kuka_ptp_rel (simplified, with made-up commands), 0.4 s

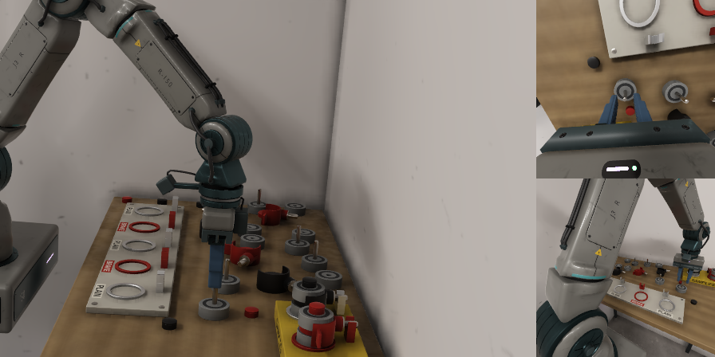R joints 11 25 -13 107 7 48 -27, 508 -176 66, 1 -1 -100, 1 100 -1, 28. Torso joints 464. Camera 534 -1403 543, 4 97 -24, 100 -2 8

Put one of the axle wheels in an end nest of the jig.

PTP_REL {A1 0.63, A2 1.78, A3 0.48, A4 0.51, A5 0.84, A6 -2.19, A7 -0.82}
